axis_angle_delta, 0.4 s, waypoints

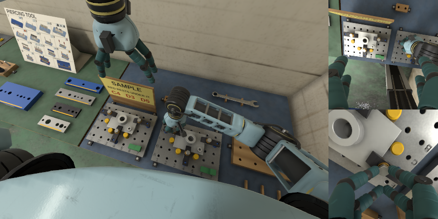R 354 3 77, 0 0 -100, -48 88 0, 11, tips 18 -13 131, 19 15 131, -19 6 128, -19 -6 128. L 362 143 396, 0 0 -100, 0 -100 0, 112, tips 19 66 131, 19 -66 131, -19 -66 131, -19 66 131. Base. Camera 119 10 653, 48 7 -87, 15 -99 0

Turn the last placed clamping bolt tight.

right position: 0.1 -0.3 0.0; rotation: 0.00 0.00 -1.00 16.0; gripper: 0.0; thumb: 0.0 1.2 -0.5; index: 0.0 -1.7 -0.7; middle: 0.0 -0.8 -0.4; ring: 0.0 0.8 -0.4
left position: 0.0 0.0 0.0; rotation: 0.99 -0.10 0.00 0.1
base: 0.0 0.0 0.0
